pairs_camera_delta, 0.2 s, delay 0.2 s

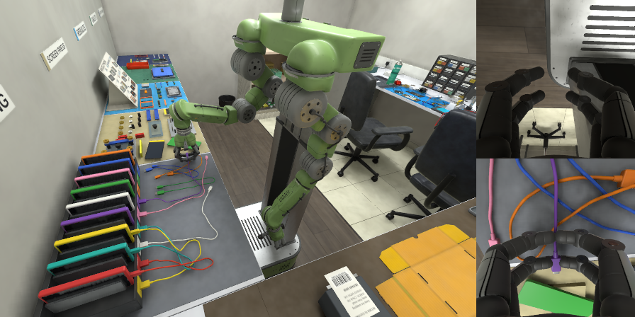R -241 3 1025, -4 78 63, -96 14 -24, 0, tips 18 -7 131, 18 7 131, -18 11 130, -18 -11 130. L 204 432 1122, 21 70 68, -35 -60 72, 30, tips 18 23 147, 18 -23 147, -18 -23 147, -18 23 147. Base. Camera 1495, 4 -78 -63

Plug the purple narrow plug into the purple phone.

R: position x=-1 y=-16 z=-40 rotation rx=-1.8 ry=-7.5 rz=+0.7 thumb thumb_x=+0 thumb_y=+18 thumb_z=-15 index index_x=+0 index_y=-27 index_z=-24 middle middle_x=+0 middle_y=-26 middle_z=-19 ring ring_x=+0 ring_y=+26 ring_z=-20 | L: grip=+1 thumb thumb_x=+0 thumb_y=+0 thumb_z=-1 index index_x=+0 index_y=+0 index_z=+0 middle middle_x=+0 middle_y=+0 middle_z=+0 ring ring_x=+0 ring_y=+0 ring_z=+1 | base forward=+0 left=+0 turn_left=+0.0
